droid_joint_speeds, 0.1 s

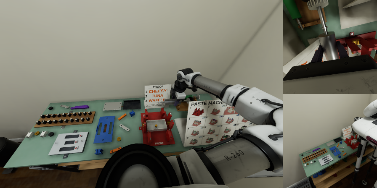R joints 86 109 -102 108 -76 73 108, 641 -268 138, 1 -1 -100, -100 1 -1, 43. Torso joints 664. Base. Camera 250 -6 655, 68 -5 -73, -8 -100 0

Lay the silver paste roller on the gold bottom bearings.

[0.37, -0.07, 0.58, 0.78, -0.02, 0.33, 0.56, 0.69, -0.011, 0.000, 0.000, 0.00]
